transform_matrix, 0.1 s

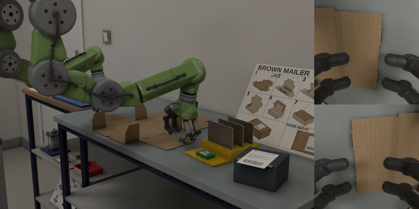R 510 -246 31, 0 26 -97, 1 97 26, 42, tips 18 -29 131, 18 29 130, -18 29 130, -18 -29 131. L 513 243 31, 1 -26 -96, 0 96 -26, 43, tips 18 29 131, 18 -29 131, -18 -29 131, -18 29 130. Base. Camera -387 -1193 462, 63 74 -23, 76 -64 -1
right matrix: -1.000 0.006 0.003 0.510 0.007 0.966 0.258 -0.246 -0.001 0.258 -0.966 0.031; gripper: 0.042; thumb: 0.018 -0.029 0.131; index: 0.018 0.029 0.130; middle: -0.018 0.029 0.130; ring: -0.018 -0.029 0.131
left matrix: -1.000 0.004 0.006 0.513 0.002 0.965 -0.263 0.243 -0.006 -0.262 -0.965 0.031; gripper: 0.043; thumb: 0.018 0.029 0.131; index: 0.018 -0.029 0.131; middle: -0.018 -0.029 0.131; ring: -0.018 0.029 0.130
base: 0.000 0.000 0.000

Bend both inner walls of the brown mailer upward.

right matrix: -1.000 0.007 0.002 0.510 0.007 0.966 0.259 -0.246 0.000 0.259 -0.966 0.019
left matrix: -1.000 0.004 0.005 0.513 0.002 0.965 -0.262 0.243 -0.006 -0.262 -0.965 0.020; gripper: 0.042; thumb: 0.018 0.030 0.131; index: 0.018 -0.029 0.130; middle: -0.018 -0.029 0.130
